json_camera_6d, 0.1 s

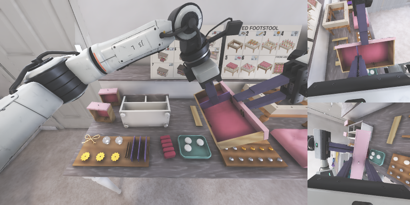R 282 2 334, -82 43 39, 58 60 55, 49. L 213 -12 363, 57 61 54, -1 67 -74, 3. Base. Head 0 42. Camera 489, 0 -74 -67
{"right": {"position": [0.282, 0.002, 0.334], "rotation": [0.000, -0.673, 0.740, 0.577, 0.604, 0.550], "gripper": 0.049}, "left": {"position": [0.213, -0.012, 0.363], "rotation": [0.819, -0.421, -0.391, -0.012, 0.668, -0.744], "gripper": 0.003}, "base": [0.000, 0.000, 0.000], "head": [0.002, 0.734]}

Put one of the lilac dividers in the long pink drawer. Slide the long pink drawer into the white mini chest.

{"right": {"position": [0.282, 0.002, 0.334], "rotation": [0.001, -0.673, 0.740, 0.575, 0.605, 0.550], "gripper": 0.040}, "left": {"position": [0.216, -0.010, 0.367], "rotation": [0.818, -0.424, -0.389, -0.007, 0.668, -0.744], "gripper": 0.005}, "base": [0.000, 0.000, 0.000], "head": [0.001, 0.734]}
